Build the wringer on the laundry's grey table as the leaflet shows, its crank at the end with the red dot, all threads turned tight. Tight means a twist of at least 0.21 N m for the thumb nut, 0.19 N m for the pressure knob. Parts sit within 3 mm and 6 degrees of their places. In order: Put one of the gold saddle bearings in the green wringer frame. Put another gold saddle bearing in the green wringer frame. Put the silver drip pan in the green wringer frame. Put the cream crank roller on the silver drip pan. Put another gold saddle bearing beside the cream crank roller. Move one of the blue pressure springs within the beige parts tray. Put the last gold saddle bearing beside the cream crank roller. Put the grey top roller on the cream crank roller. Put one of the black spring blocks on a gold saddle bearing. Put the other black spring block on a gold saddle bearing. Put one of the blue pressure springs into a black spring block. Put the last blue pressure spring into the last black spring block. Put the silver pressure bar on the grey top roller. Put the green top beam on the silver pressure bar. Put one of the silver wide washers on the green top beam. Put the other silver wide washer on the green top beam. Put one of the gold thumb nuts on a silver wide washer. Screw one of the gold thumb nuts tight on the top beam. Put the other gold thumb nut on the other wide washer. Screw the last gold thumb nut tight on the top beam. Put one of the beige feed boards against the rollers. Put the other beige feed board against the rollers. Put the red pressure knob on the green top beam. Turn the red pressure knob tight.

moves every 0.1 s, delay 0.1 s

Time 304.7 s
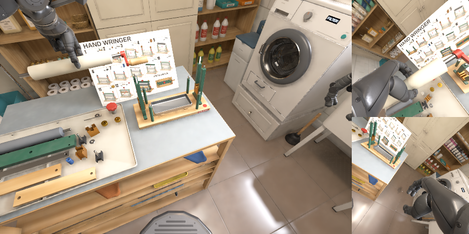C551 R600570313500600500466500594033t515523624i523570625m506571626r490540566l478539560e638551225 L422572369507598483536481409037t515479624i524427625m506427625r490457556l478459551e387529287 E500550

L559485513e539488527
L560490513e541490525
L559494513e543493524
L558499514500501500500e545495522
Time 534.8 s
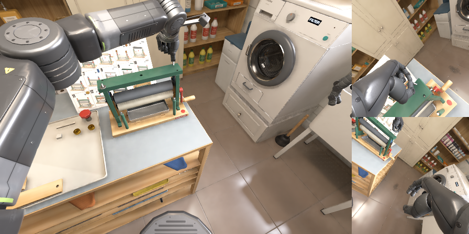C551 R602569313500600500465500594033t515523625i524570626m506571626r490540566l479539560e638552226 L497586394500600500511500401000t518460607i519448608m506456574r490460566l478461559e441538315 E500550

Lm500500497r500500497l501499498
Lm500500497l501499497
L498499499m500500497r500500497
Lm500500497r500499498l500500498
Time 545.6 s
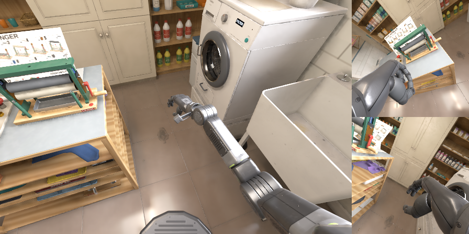C551 R497644380462587531464456582033t515523625i524570626m506571626r490540566l479539560e563621278 L390572297500600500550500413000t517461606i520449607m507456568r490459561l478460555e366564219 E500550

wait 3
R501499500
hold
hold
R500499500
hold
L500501499
L496513492499498500500
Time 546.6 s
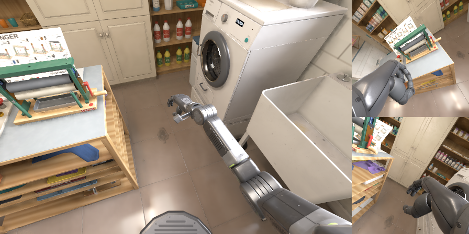C551 R497644380462587531464456582033t515523625i524570626m506571626r490540566l479539560e562621278 L390572297500600500550500413000t517461606i520449607m506456568r490459561l478460555e366564219 E500550

L491527483499495499500
L486540474498493499500
L483546469498492499500e526531449
L482550466498492499500e534532446
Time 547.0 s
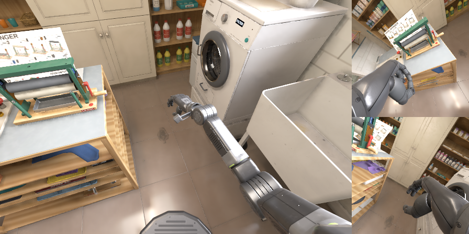C551 R497644380462587530464456582033t515523625i524570626m506571626r490540566l479539560e562621278 L386581291501600498554498416000t517461606i520449607m507456568r490459561l478460555e370569209 E500550

L483551468498492498500e537527448
L486553471498492498500e538520453
L488556475498491498500
L493559481498491499500e525494466
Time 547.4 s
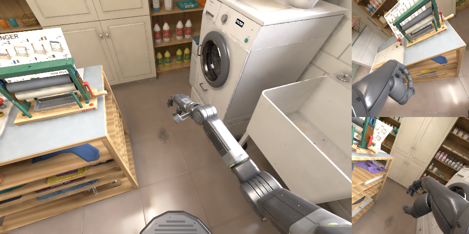C551 R497644380462587531464456582033t515523625i524570626m506571626r490540566l479539560e562621278 L379602279504600496563494423000t517461606i520449607m506456568r490459561l478460555e383580189 E500550

L498561486498491499500e509471477
R501500501 L503562492498492499500e493462490
L505562495498492498500e482465506
L507563497499492498500e475472520
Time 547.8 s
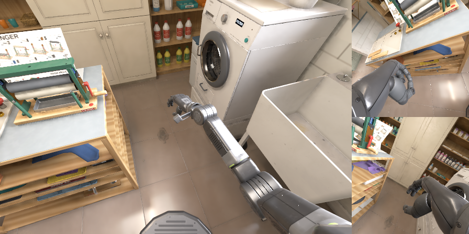C551 R497644380462587531464456582033t515523625i524570626m506571626r490540566l479539560e562621279 L377626273507600494572491431000t517461606i520449607m507456568r490459561l478460555e388573180 E500550

L507561497499493498500e475484526
L506548497499494499500
L504533498499496499500
L503523499500497500500t500498499e489499517
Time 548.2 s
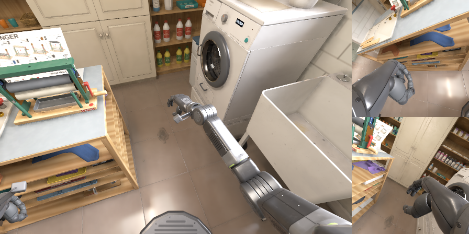C551 R497644380462587531464456582033t515523625i524570626m506571626r490540566l479539560e563621278 L380650270510599492578487439000t517461606i520449607m507456568r490459561l478460555e380568188 E500550

L502520499500497500500e471470540
L502522499499497500500e463460561
L504527500499497499500e466467576
L505535500499495499500e474482586
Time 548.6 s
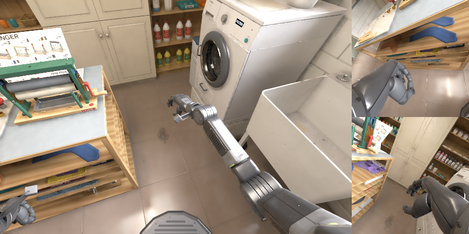C551 R497644380462587531464456582033t515523625i524570626m506571626r490540566l479539560e562621279 L380658270511599492580487441000t517461606i520449607m507456568r490459561l478460555e371559202 E500550

L506542499499494498500
L507549499499493498500
L510555498499493498500e506534582
L514561498499492498500e513548563
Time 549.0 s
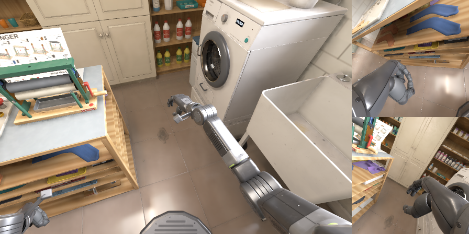C551 R497644380462587531464456582033t515523625i524570626m506571626r490540566l479539560e562621278 L382674269514599492583484447000t517461606i520449607m507456568r490459561l478460555e364557235 E500550

L518561498498492498500e518556539
L520560498498492498500e521558522
L521560498499492498500e523559509
L521560498499491499500e525558498
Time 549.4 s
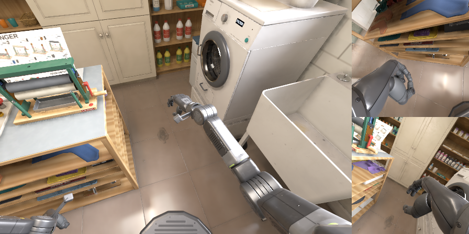C551 R497644380462587531464456582033t515523625i524570626m506571626r490540566l479539560e562621278 L388699269518598492588481456000t517461606i520449607m507456568r490459561l478460555e370577254 E500550

L521559499499492499500e528557490
L522559500499492499500e533556485
L522559500499492498500e538555481
L520553499499492498500e540550480
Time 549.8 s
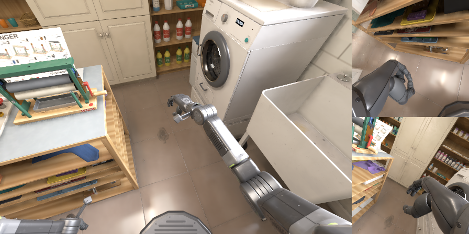C551 R497644380462587531464456582033t515523625i524570626m506571626r490540566l479539560e562621278 L398726269521597493592477468000t517461606i520449607m507456568r490459561l478460555e385605250 E500550

L515544498500494499500e538540485
L509528499500496500500e527525493
hold
L501501501
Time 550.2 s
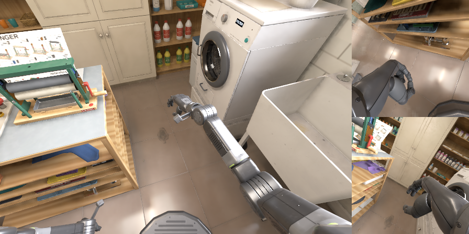C551 R497644380462587531464456582033t515523625i524570626m506571626r490540566l479539560e562621278 L403741268524597494593475475000t517461606i520449607m507456568r490459561l478460555e395616246 E500550

hold
hold
hold
L502499503
L505500507502500500500
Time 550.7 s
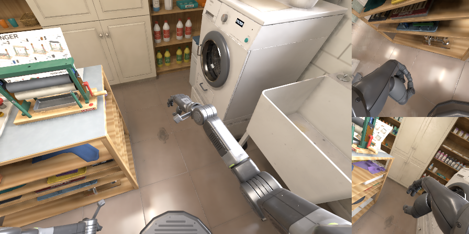C551 R497644380462587531464456582033t515523625i524570626m506571626r490540566l479539560e562621278 L403742268524597494594475475000t517461606i520449607m507456568r490459561l478460555e396616246 E500550

L509501513503499499500e506505498
L513501518504499499500e509507497
L516501523504498499500e512509496
L517501527505498499500e514510496
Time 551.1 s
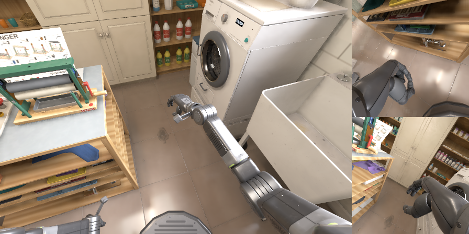C551 R497644380462587531464456582033t515523625i524570626m506571626r490540566l479539560e562621278 L407742274525597498594475475000t517461606i520449607m507456568r490459561l478460555e398618245 E500550

L517501528506497498500e517512495
L515501528506496499500e519512494
L514501525505494499500e521513493
L510502521504493500500e522514491
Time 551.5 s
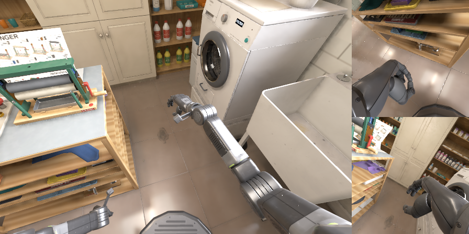C551 R497644380462587531464456582033t515523625i524570626m506571626r490540566l479539560e562621278 L413743285527596506594475478000t517461606i520449607m507456568r490459561l478460555e404622244 E500550

L506502515504492500500e524513490
L503504508502491500500e525512489
L501505499501490500500e525511489
L499507492499490501500e524510488
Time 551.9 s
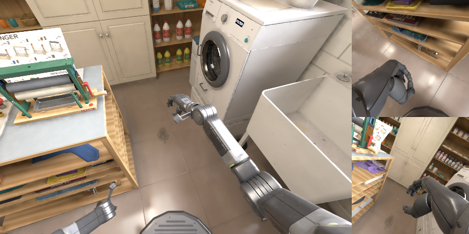C551 R497644380462587531464456582033t515523625i524570626m506571626r490540566l479539560e562621278 L415745291526596512596475488000t517461606i520449607m507456568r490459561l478460555e413627240 E500550

L497508483497490501500e523509488
L497509478496490501500e523508488
L497510472495490501500e522506488
L499510469494491500500e520505489
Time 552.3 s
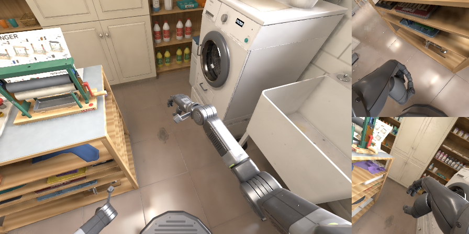C551 R497644380462587531464456582033t515523625i524570626m506571626r490540566l479539560e562621278 L414748284524596512597476502000t517461606i520449607m507456568r490459561l478460555e422631236 E500550

L500509469494492500500e517504490
L501508471495494500500e514503492
L502507474495495500500e512502494
L502505480496496499500e509501495
